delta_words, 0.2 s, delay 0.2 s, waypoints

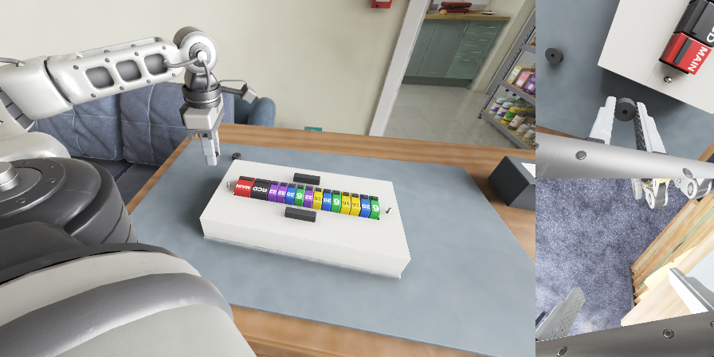R 430 112 -184, 0 100 0, -66 0 75, 110. L -121 297 434, -1 100 1, -5 1 -100, 25. Base. Head 49 40. Camera 412, 0 64 77, 100 0 0

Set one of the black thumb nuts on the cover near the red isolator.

R right 0 L right 34 down 2 near 51 ccw 12 close 14 B500500500 E500500
